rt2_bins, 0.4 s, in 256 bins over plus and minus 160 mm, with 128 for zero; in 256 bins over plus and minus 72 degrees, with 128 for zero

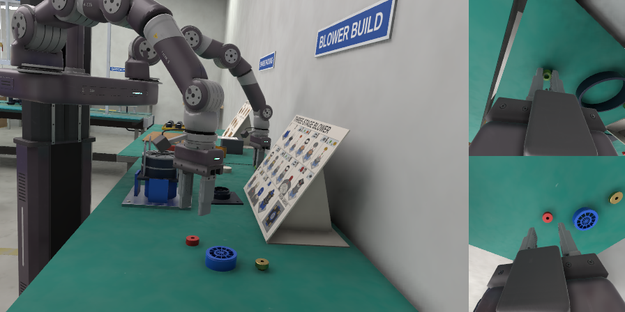R 582 -179 85, 0 -1 -100, 99 -13 0, 45. L 349 589 22, 0 0 -100, 83 -55 0, 18. Base. Camera 989 -755 326, -48 86 -18, 86 50 9

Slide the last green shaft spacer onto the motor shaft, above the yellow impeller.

0 128 128 128 128 128 128 132 127 88 157 128 128 121 254 128 128 128
